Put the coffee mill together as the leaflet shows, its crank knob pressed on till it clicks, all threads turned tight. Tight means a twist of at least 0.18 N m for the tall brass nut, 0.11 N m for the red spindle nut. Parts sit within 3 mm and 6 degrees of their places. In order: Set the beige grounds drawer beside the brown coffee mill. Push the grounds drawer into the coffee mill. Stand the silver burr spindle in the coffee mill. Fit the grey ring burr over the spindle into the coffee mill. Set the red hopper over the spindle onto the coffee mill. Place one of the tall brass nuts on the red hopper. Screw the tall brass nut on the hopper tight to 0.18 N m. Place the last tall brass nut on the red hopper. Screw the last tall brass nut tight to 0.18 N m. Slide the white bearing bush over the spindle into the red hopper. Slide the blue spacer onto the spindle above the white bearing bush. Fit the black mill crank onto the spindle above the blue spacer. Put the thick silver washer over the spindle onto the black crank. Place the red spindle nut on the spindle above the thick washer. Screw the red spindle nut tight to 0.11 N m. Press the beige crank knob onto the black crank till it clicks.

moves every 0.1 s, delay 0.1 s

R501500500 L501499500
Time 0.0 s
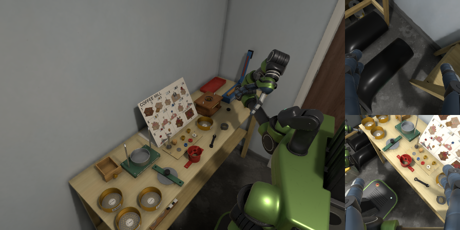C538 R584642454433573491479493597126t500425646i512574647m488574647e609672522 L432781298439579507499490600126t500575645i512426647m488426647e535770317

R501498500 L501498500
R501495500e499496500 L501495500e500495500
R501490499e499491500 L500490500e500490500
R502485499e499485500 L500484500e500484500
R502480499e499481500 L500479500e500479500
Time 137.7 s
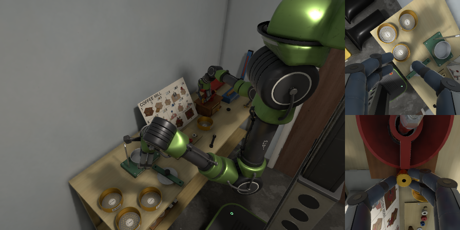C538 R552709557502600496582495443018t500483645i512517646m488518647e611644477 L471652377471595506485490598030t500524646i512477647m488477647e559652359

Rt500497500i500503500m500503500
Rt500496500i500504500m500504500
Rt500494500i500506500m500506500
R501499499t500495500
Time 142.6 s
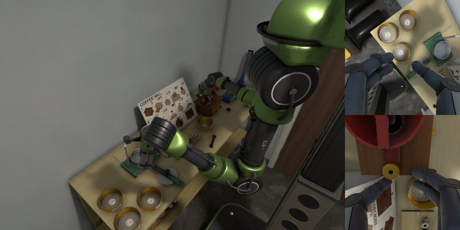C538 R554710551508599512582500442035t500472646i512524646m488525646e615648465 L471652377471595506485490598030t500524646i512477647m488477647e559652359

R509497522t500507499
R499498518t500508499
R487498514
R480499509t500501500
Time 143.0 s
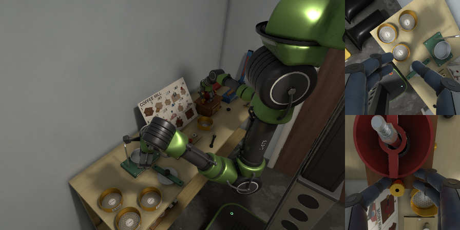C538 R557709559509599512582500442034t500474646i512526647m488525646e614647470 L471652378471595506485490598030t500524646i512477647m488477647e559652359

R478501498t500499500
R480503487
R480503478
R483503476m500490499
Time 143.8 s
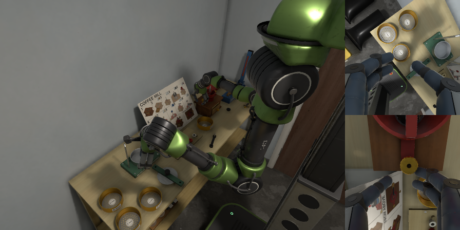C538 R547711553509599513582500442034t500474645i512526647m488523647e611646469 L471652377471595506485490598030t500524646i512477647m488477647e559652359

R515497515i500501500
R508498509
hold
hold
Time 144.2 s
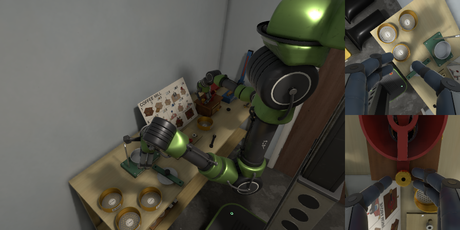C538 R552710556509599513582500442033t500474645i512524646m488525647e612646470 L471652377471595506485490598030t500524646i512477647m488477647e559652359

hold
hold
hold
R503500487
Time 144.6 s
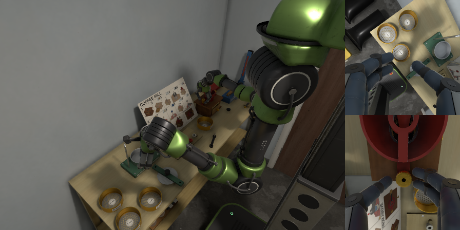C538 R552710557509599513582500442034t500474645i512525646m488525647e612646470 L471652377471595506485490598030t500524646i512477647m488477647e559652359

R506500477
R510499484
R513497502
R516496516
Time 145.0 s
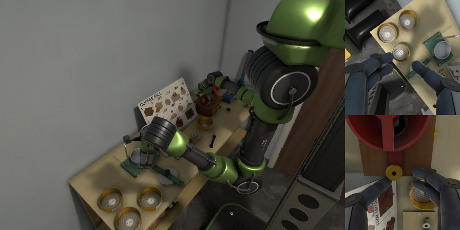C538 R553710551509599513582500442035t500473646i512525646m488525647e615648465 L471652377471595506485490598030t500524646i512477647m488477647e559652359

R517496523t500504499
R510496523t500508499
R499498519t500509498
R486498514t500505499
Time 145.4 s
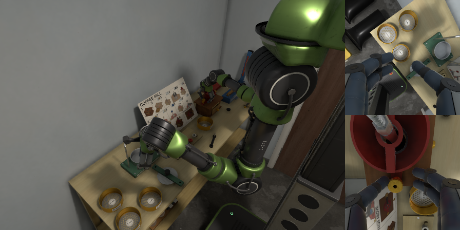C538 R557709558509599513582500442036t500471646i512525646m488525647e615647469 L470652377471596506485490598030t500524646i512477647m488477647e559652359

R479499509t500501500
R478501498t500498500
R481503487
R481503478t500499500m500494499
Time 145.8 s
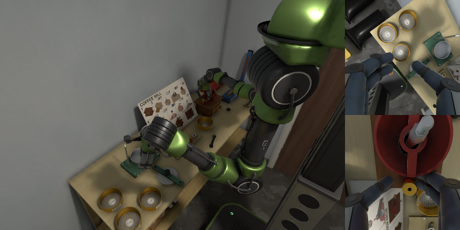C538 R552709562509599512582500442035t500475645i512525646m488531648e610644474 L471652377471595506485490598030t500524646i512477647m488477647e559652359

R484503476m500490498
R493502477m500491498
R505501481i500490499m500497500
R516500485i500491498m500501500
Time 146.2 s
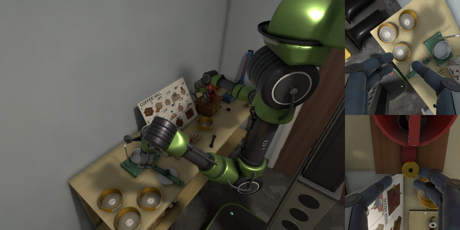C538 R547710554509599513582500442036t500474645i512531647m488524646e610646470 L471652377471595506485490598030t500524646i512477647m488477647e559652359

R522499490i500497500
R523497501i500501500
R521496512
R518495520
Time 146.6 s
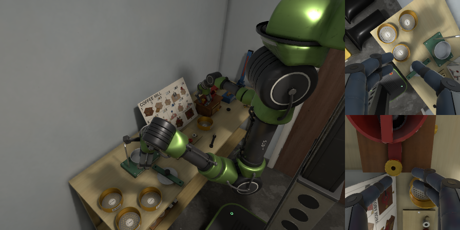C538 R553710551509599513582500442033t500474645i512524646m488525646e615648465 L471652377471595506485490598030t500524646i512477647m488477647e559652359

R517496524t500502500
R510497522t500507499
R499498518t500508499
R486498514
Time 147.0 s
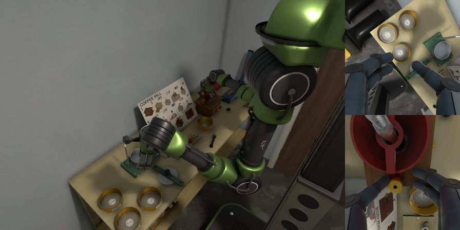C538 R558709558509599513582500442037t500471646i512525647m488525646e615647469 L470653377471596506485490598030t500524646i512477647m488477647e559652359

R479499509t500501500
R477501498t500499500
R480503487
R481504478
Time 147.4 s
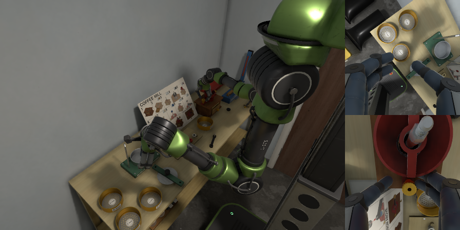C538 R552709562509599512582500442036t500475645i512525647m488531647e610644474 L471652378471595506485490598030t500524646i512477647m488477647e559652359

R484503476m500490499
R493502477i500495499m500490499
R505501481i500490498m500497500
R517500485i500491498m500501500
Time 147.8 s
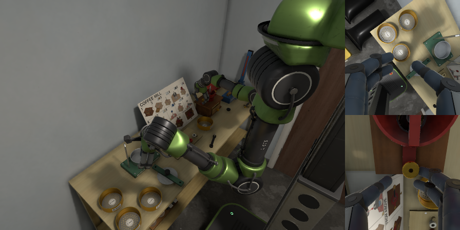C538 R547710554509599513582500442037t500474645i512531647m488524646e610646470 L471652377471595506485490598030t500524646i512477647m488477647e559652359

R522499489i500497500m500502500
R523497500i500500501
R520496512
R518495520i500501500
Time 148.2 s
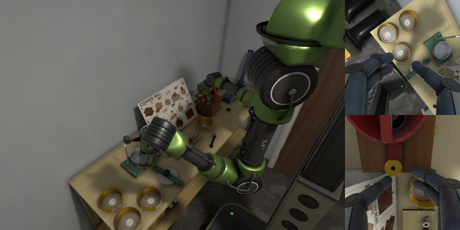C538 R553710550509599513582500442033t500474645i512524646m488525646e615648465 L471652377471595506485490598030t500524646i512477647m488477647e559652359

R517496524
R510498522t500507499
R498498518t500509499
R486498514t500505499
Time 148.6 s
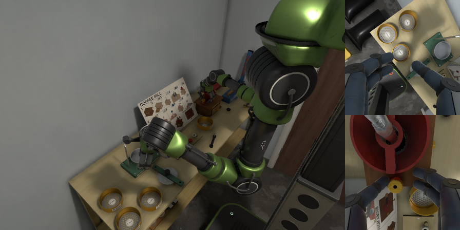C538 R558709558509599513582500442036t500471646i512525647m488525646e615647469 L470653377471596506485490598030t500524646i512477647m488477647e559652359

R479499510t500501500
R478501498t500499500
R480502487t500498500
R481503478m500494499
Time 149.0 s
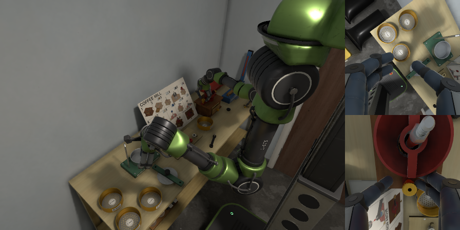C538 R552709562509599512582500442035t500475645i512525647m488531647e610644474 L471652377471595506485490598030t500524646i512477647m488477647e559652359

R484503476m500490499
R493503477m500490499
R505501483i500490498m500497499
R515498499i500491498m500501500
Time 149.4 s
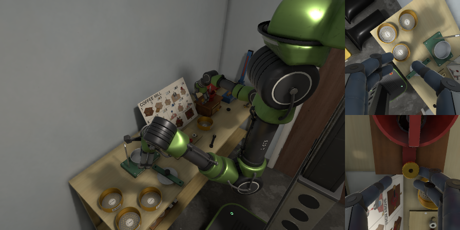C538 R547710554509599513582500442037t500474645i512531647m488524647e610646470 L471652377471595506485490598030t500524646i512477647m488477647e559652359

R518496513i500497499
R514496515i500500501
R508498509
hold
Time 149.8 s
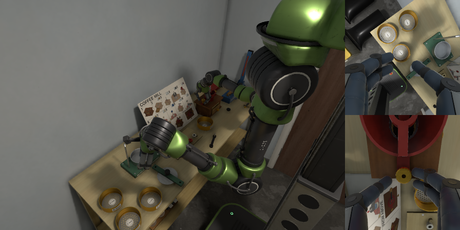C538 R552710556509599513582500442033t500474645i512524646m488525646e612646470 L471652377471595506485490598030t500524646i512477647m488477647e559652359

Ri500501500
hold
hold
hold
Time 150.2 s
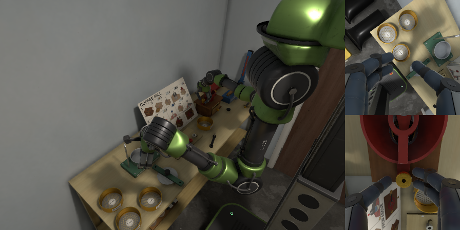C538 R552710557509599513582500442034t500474645i512525647m488525646e612646470 L471652377471595506485490598030t500524646i512477647m488477647e559652359

R503501486
R505502476
R509501483
R513497501
